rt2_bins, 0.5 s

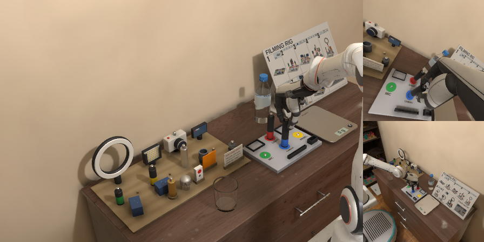R 544 -263 931, 1 0 -100, 97 -25 1, 14, tips 21 41 176, 23 90 178, 10 63 99, -14 59 88, -31 57 80. Base. Camera -320 829 1862, 67 -49 -55, -62 -78 -7

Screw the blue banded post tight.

0 128 128 128 128 128 128 255 119 139 128 138 117 128 128 128 128 128 128 128 128 128 128 128 128 128
